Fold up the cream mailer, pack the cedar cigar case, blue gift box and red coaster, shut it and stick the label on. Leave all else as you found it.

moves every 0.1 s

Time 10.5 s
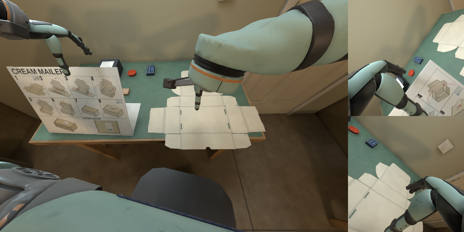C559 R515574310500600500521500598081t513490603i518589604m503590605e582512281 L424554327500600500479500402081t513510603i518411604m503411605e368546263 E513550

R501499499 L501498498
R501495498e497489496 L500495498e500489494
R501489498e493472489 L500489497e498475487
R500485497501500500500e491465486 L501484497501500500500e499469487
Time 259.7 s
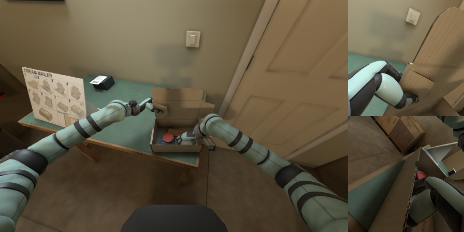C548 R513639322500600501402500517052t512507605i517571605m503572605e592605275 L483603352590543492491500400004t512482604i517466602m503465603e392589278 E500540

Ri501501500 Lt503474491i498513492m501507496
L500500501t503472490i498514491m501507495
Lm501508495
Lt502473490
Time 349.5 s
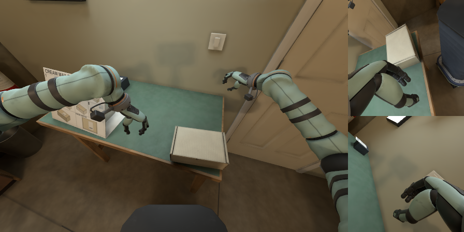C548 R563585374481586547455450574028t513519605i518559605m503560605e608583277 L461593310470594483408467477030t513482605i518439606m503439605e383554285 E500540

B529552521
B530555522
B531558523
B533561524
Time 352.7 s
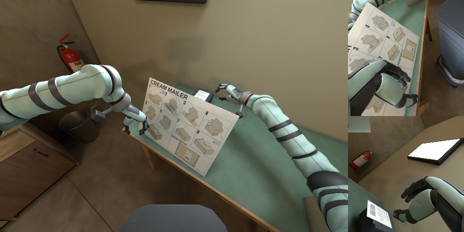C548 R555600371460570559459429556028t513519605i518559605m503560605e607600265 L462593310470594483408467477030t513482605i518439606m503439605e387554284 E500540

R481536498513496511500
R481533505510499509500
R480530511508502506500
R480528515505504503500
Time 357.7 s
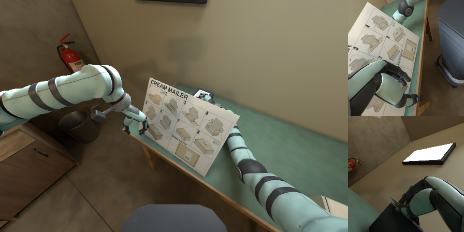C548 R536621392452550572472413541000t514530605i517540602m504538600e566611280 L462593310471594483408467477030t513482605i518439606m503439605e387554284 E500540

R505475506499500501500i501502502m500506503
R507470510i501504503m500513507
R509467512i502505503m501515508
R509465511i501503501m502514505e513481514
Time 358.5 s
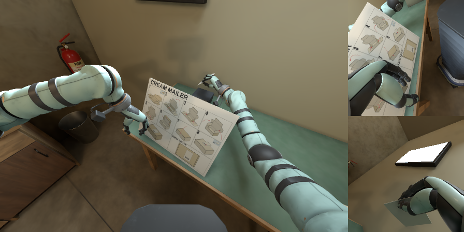C548 R542598400452550572473414542000t514537603i519546605m504550606e574599288 L462593310470594483408467477030t513482605i518439606m503439605e387554284 E500540

Ri498492497m500488494
Ri498489495m500486492
Ri498487494m501486491
Ri499486493m502488492
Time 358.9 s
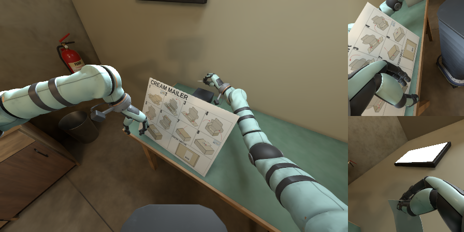C548 R542596401452550572473414542000t514534604i516543604m503539600e574599288 L462593310470594483408467477030t513482605i518439606m503439605e387554284 E500540

R500498498i500486493m501492495
Ri500487493m501497499 B499498497
B495493489
B490487478
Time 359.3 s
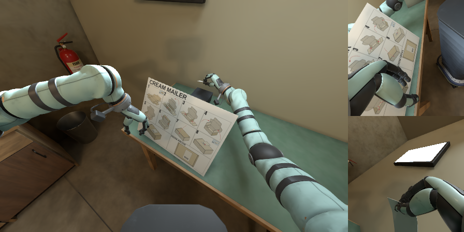C548 R543596401452551572472414542000t516530605i517538602m505536599e576599287 L462593309471594482408467477030t513482605i518439606m503439605e389554283 E500540

B485480467
B479473456
B474467446
B471463438
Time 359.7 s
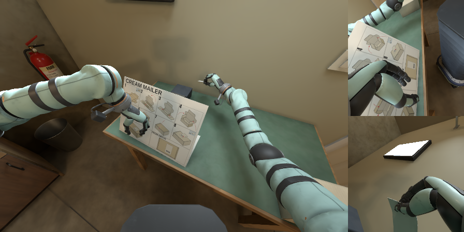C548 R543596400452550572473414542000t516530605i517538602m505536599e580599284 L463593309471594482408467477030t513482605i518439606m503439605e392553284 E500540

B468460432
B465458428
B464456425
B463455424
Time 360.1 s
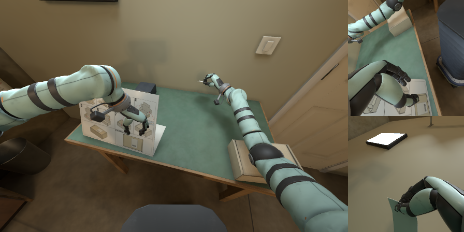C548 R542596400452550572473414542000t516530605i517538602m505536599e575599288 L462593309471594482408467477030t513482605i518439606m503439605e387554283 E500540

B464456426
B466458429
B468461434
B471465440
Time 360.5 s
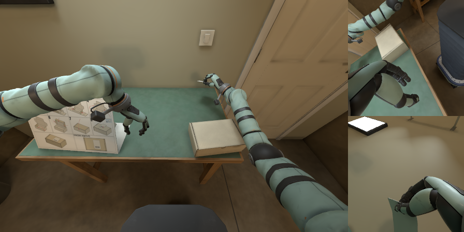C548 R542596401452550572473413542000t516530605i517538602m505536599e573599288 L462593309470594483409467477030t513482605i518439606m503439605e386554284 E500540

B476470449
R497498499500501499500 B481475459
B486481469
B491488481
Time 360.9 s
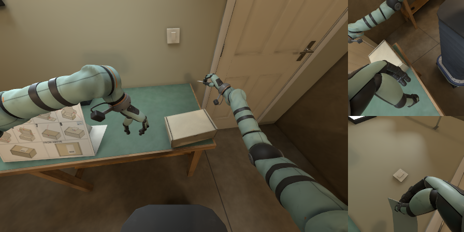C548 R542596401452550572473414542000t516530605i517538602m505536599e573599289 L461593310470594483409467477030t513482605i518439606m503439605e386554285 E500540

B496496492
hold
hold
hold
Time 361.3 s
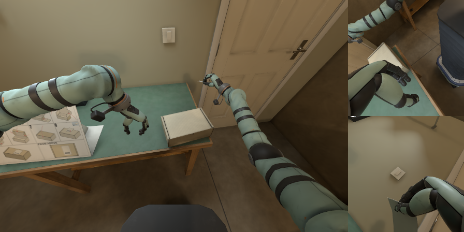C548 R542596401453551572472414543000t516530605i517538602m505536599e575599288 L462593310471594482408467477030t513482605i518439606m503439605e388554284 E500540

hold
hold
R499498490500496501500 L504500503501498499500
R494499481500491503500 L507503510502496498500
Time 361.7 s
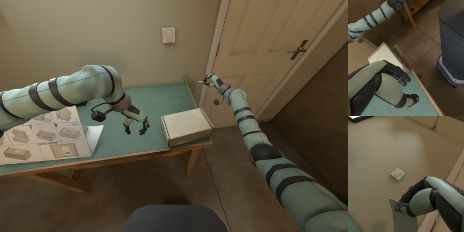C548 R542596399451550571472414542000t516530605i517538602m505536599e575600288 L462593310471594483408468476030t513482605i518439606m503439605e387554285 E500540

R491501470500486505500 L512506517503493498500
R489501461500481506500 L517508523504491497500
R488501457500478507500 L519509525505490496500
R487501455501477508500 L519509525505489496500
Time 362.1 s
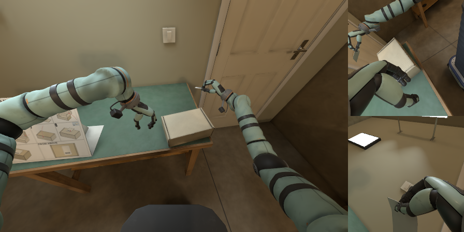C548 R537597384430546555470411535000t516530606i517538602m505536599e579606281 L469597320477596484411473463030t513482605i518439606m503439605e393558289 E500540

R486501455501477508500 L519509526506489496500
R485501455500477507500 L519510526506490496500
R485502455500477507500 L519510526506490496500
R485502456500477508500e490509494 L519509526506489495500
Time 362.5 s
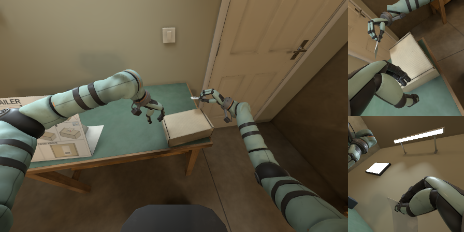C548 R530598363412537529470408524000t516530605i517538602m505536599e580610275 L478602333485598488417481448030t513482605i518439606m503439605e400564293 E500540

R485502456500477508500e483509496 L519509526506489495500
R486502458500478507500e482508497 L517509525505490496500
R489501467500482505500e483506499 L513506519504492497500
R492500478500487504500e486504501 L509504512504495498500
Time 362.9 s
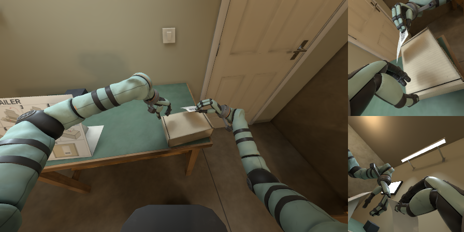C548 R524599345404527501473405515000t516530605i517538601m505536599e573615272 L485607344492599492425489435030t513482605i518439606m503439605e407568296 E500540

R495499488e492501502 L505501505503497499500
hold
R499498498500499500500 L500498499
hold
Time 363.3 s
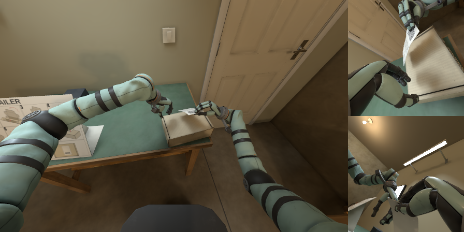C548 R523599343403526495474404514000t516530606i517538601m505536599e571616272 L487607345493600494426491433030t513482605i518439606m503439605e408569297 E500540

hold
hold
L500498499
hold
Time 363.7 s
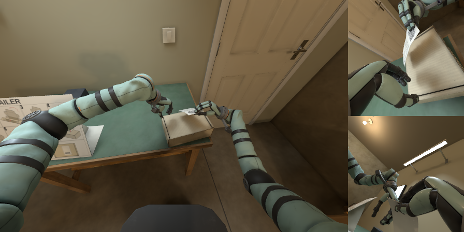C548 R523599343403526495474404514000t516530606i517537601m505536599e571616272 L487607345493600494426491433030t513482605i518439606m503439605e408569297 E500540

hold
R500504497502504497500 L503500500
R499510496503508494500 L506501501500501499500
R499511496502510494500 L507501501
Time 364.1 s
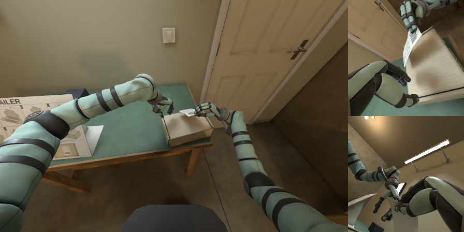C548 R523602342405530502471405513000t516529606i517537601m505536599e571618269 L488608346493600494426491433030t513482605i518439606m503439605e410569297 E500540

R499510496502509494500 L507501501
R500506497502505496500 L504501500
R500501498
hold
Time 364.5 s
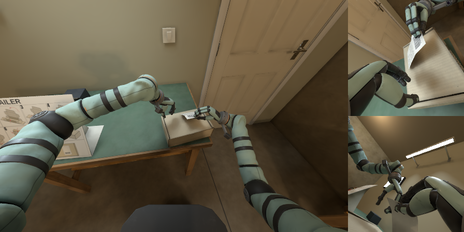C548 R523605342407535511466407514000t516529606i517537601m505536599e570621265 L490609346494600494426491434030t513482605i518439606m503439605e411570298 E500540

hold
R499502499 L504498500
R499505499501500500500 L509499502
R500506498502500500500 L512500503
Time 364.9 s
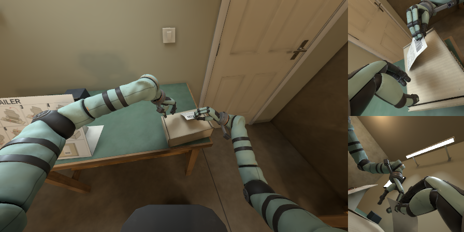C548 R522607342407535511466407514000t516529606i517537601m505536599e570621265 L492609347494600494426491434030t513482605i518439606m503439605e413570299 E500540

R501506498503500499500 L514500504
R501505497505500499500 L515499503
R500503497506499499500 L515499503
R500502497505499499500 L515500504
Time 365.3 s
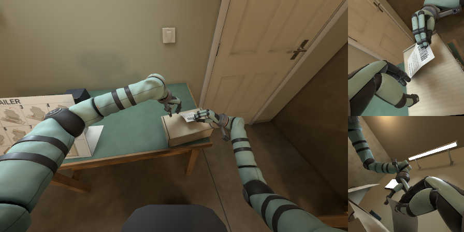C548 R523609341407535513466406507000t516529606i517537601m505536599e570621265 L498609349494600494426491434030t513482605i518439606m503439605e420570301 E500540

R500503497505499499500 L515500504
R500504497504499498500 L515502503
R500504497503499497500 L514504503
R500504497502499497500 L514505502
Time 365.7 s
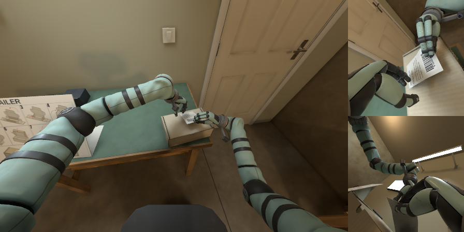C548 R523612340408537513463407501000t516529606i517537601m505536599e570621265 L505611351494600494426491434030t513482605i518439606m503439605e427571302 E500540

R500504497502499497500 L514505502
R500504497502499497500 L513505503
R500504497501499497500 L512506503
R500502497501499498500 L508509501
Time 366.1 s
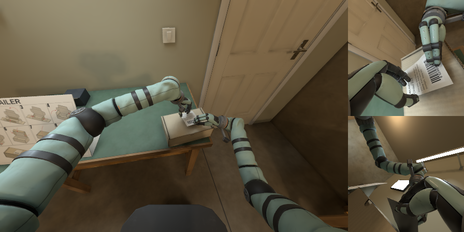C548 R523615339410541513459409498000t516529606i517537601m505536599e571620265 L511614353493600494426491434030t513482605i518439606m503439605e433572303 E500540

R500500498 L504511500
R499499499500500499500 L501511499
L499508499
L499504499
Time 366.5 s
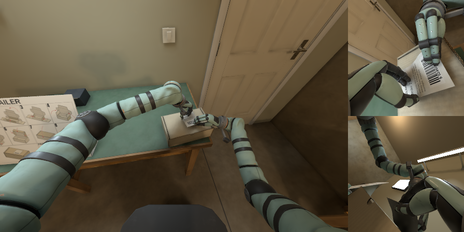C548 R523615339410542513458409498000t516529606i517537601m505536599e571620265 L513619353494600494426491434030t513482605i518439606m503439605e435575302 E500540

hold
hold
hold
L499500499
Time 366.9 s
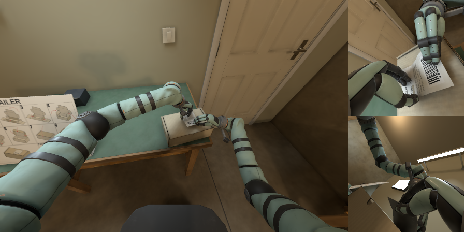C548 R523615339410542513458409498000t516529606i517537601m505536599e571620265 L513620354494600494426492434030t513482605i518440606m503439605e435575302 E500540

hold
Ri501506502m500508504 L499501498i500499499
Ri501510504m501513506
Ri501512504m500513506
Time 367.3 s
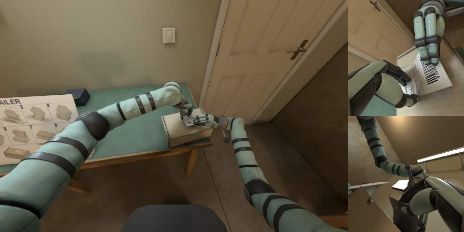C548 R523615339410542513458409498000t515531605i517541603m505539601e571620265 L513620353494600494426492434030t513482605i518440605m503439605e435575302 E500540

Rm498504501 L499500499
Ri500499500m498496499 Li500499501
Ri499492497m499494497
Rt501504499i500493498m500497499
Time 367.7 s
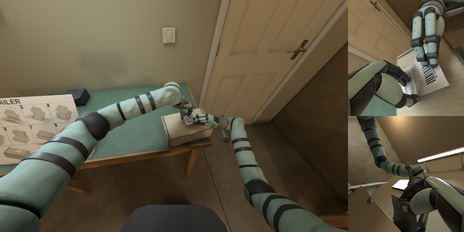C548 R523615339410542513458409498000t514536604i518549606m504544603e571620265 L513620353494600494426492434030t513482605i518440605m504440605e435575302 E500540

Rt500501500i500499500m500502501
Rt500500499i500503501m500505502
Rt500499499i500504500m500505501 L499500498
Rt500499500i500504500m500504501
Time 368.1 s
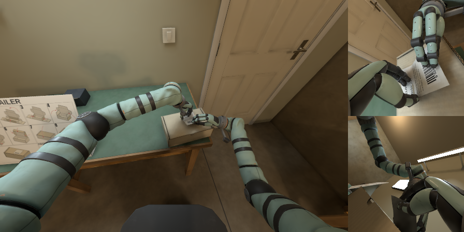C548 R523615339410542513458409498001t514535604i518550606m504547604e571620265 L513620354494600494426492434030t513482605i518440605m504439605e435575302 E500540

Rt500498500i500504500m500504500 L499500498500500501500
Rt500492500i500506500m500506500 L500499497i501499501
Rt499488500i500504499m500506500 L501495493
Rt498487501i500501500 L502491489
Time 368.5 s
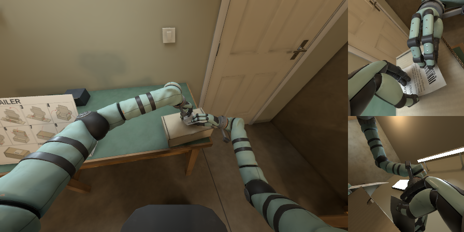C548 R523615339410542513458409498014t514529604i518556605m504554605e571620265 L513619352493600494426491433031t513482605i518438606m504439605e435575302 E500540

Rt498489501 L504491485i500501500
Rt499493500i500499500 L504494482i499501499
Rt499496500 L503501487
L501508494
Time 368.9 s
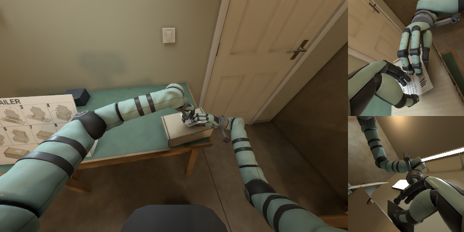C548 R523615339410542513458409498025t512518604i518555605m504555605e571620265 L515618346493600495426491433030t513482605i518439605m504439605e433575302 E500540

Rt499500500 L500510497
Rt500502500 L500508498
Rt500503500 L499505498
Rt501504500
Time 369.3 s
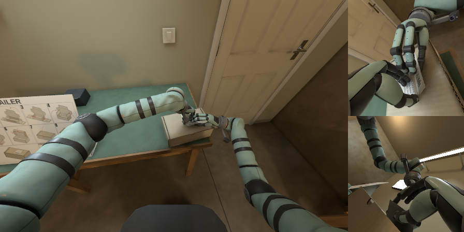C548 R523615339410542513458409498025t511518604i518555605m504555605e571620265 L515621346494600495426492433030t513482605i517440605m503440605e433577302 E500540

Rt502505500 L499504498499500501500i501499501m500499501
Rt502506500
Rt502506500
R500498496t502506499 L498505498i501498501m500498501
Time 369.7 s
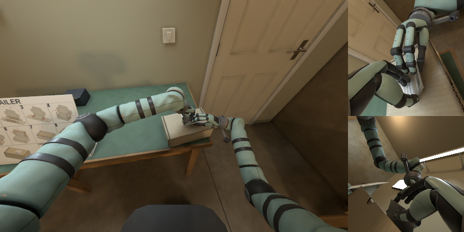C548 R523615339410542513458409498023t511520605i518555605m504555605e571620265 L515621346494600495426492433029t513482605i517441605m503441605e433576301 E500540

R500498494t503506499
R501497493 Li501497501
R502497493t504507499 Lm500497501
R502497494t505508499 Li501496501m500497502
